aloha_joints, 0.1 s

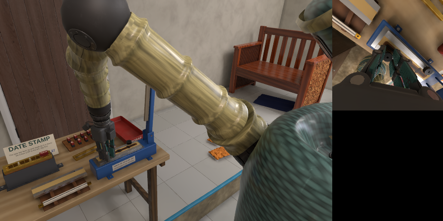R joints 134 -7 -49 122 57 -44 135, 520 -532 97, -1 -1 -100, -63 -78 2, 21. Torso joints 582. Base. Camera 415 259 695, -16 -87 -46, -98 18 0
[2.347, -0.126, -0.852, 2.135, 0.993, -0.767, 2.363, 0.19, 0.582, 0.000, 0.000, 0.000]

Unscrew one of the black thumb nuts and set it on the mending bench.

[2.407, -0.067, -0.791, 2.131, 0.891, -0.697, 2.042, 0.13, 0.582, 0.000, 0.000, 0.000]
